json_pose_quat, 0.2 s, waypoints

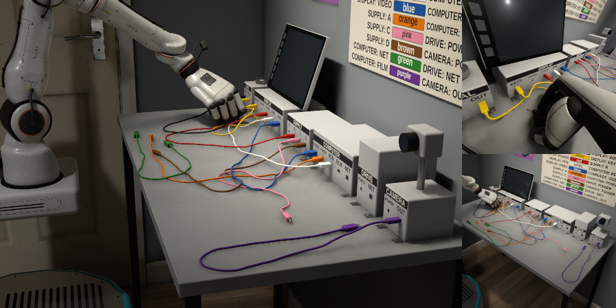R 663 92 798, 34 23 -91, 53 -85 -2, 6, tips 25 47 154, 26 86 156, 9 62 105, -14 57 94, -30 55 85. Base. Camera 189 -1816 1327, 23 92 -31, 97 -24 -1
{"arm": {"position": [0.663, 0.092, 0.798], "rotation": [0.067, -0.940, -0.268, -0.200], "gripper": 0.006, "thumb": [0.025, 0.047, 0.154], "index": [0.026, 0.086, 0.156], "middle": [0.009, 0.062, 0.105], "ring": [-0.014, 0.057, 0.094], "little": [-0.030, 0.055, 0.085]}, "base": [0.000, 0.000, 0.000]}

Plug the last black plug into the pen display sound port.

{"arm": {"position": [0.663, 0.092, 0.796], "rotation": [0.067, -0.941, -0.267, -0.199], "gripper": 0.000, "thumb": [0.025, 0.051, 0.154], "index": [0.026, 0.080, 0.156]}}
